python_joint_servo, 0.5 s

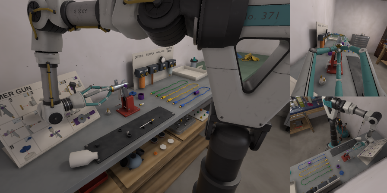R joints 29 98 -106 97 113 -102 -62, -211 -568 185, -91 42 0, 39 84 -38, 14, tips 0 -13 199, 12 7 199, -12 7 199. Torso joints 499. Base. Camera 409 -103 530, -82 -34 -46, -37 93 -2
arm.servo_j([0.502, 1.704, -1.851, 1.691, 1.974, -1.773, -1.088])
arm.gripper.move(0.014)
arm.move_thumb(0.000, -0.013, 0.199)
arm.move_index(0.012, 0.007, 0.199)
arm.move_middle(-0.012, 0.007, 0.199)
torso.move(0.499)
base.move(0.000, 0.000, 0.000)

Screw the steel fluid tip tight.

arm.servo_j([0.527, 1.695, -1.879, 1.685, 1.976, -1.773, 0.186])
arm.gripper.move(0.000)
arm.move_thumb(0.000, 0.005, 0.193)
arm.move_index(-0.010, -0.006, 0.190)
arm.move_middle(0.009, -0.007, 0.189)
torso.move(0.502)
